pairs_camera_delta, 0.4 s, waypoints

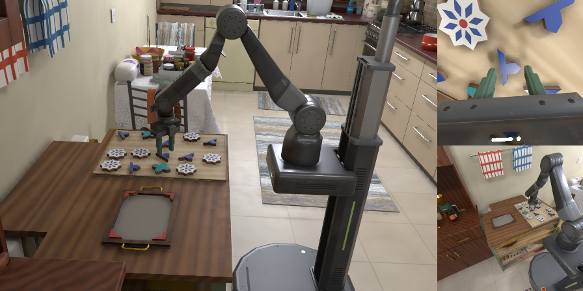R -209 16 1622, -6 90 44, 71 -27 65, 47. Base. Camera 787, 5 -90 -44

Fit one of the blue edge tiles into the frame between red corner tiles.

position x=+0 y=+13 z=+7 rotation rx=+0.2 ry=+0.7 rz=-0.2 | base forward=+0 left=+0 turn_left=+0.0
